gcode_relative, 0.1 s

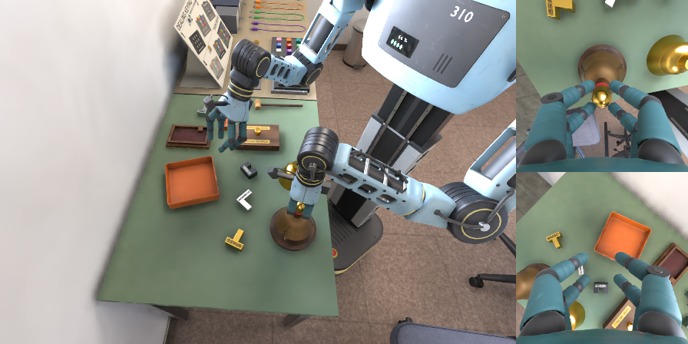R 493 -213 221, 47 3 -88, 6 -100 0, 35, tips 19 -26 131, 19 25 131, -19 25 131, -19 -25 131. L 418 34 153, 0 0 -100, -81 -59 0, 19, tips 18 17 131, 19 -17 131, -19 -17 131, -19 17 131. Base. Camera 690 212 749, -34 -45 -83, -81 59 1

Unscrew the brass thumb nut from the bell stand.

T1 G91 G1 X0.0 Y0.0 Z0.0 A0.0 B0.0 C0.0 S35.7
T2 G91 G1 X0.8 Y-0.3 Z0.1 A0.0 B-0.1 C-12.3 S17.8
